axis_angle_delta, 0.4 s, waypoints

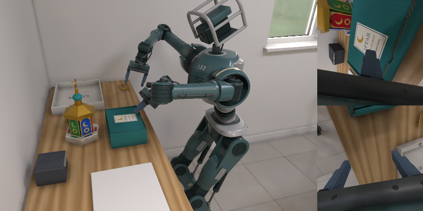R 408 -233 185, 32 3 -95, 95 6 32, 88. L 429 -9 121, 75 4 -66, -66 -3 -75, 0. Base. Camera 571 1170 754, -19 -87 -45, -98 21 0

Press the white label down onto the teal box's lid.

right position: 0.1 0.0 0.0
left position: 2.6 -0.1 -2.5; rotation: 0.26 0.92 0.28 0.1
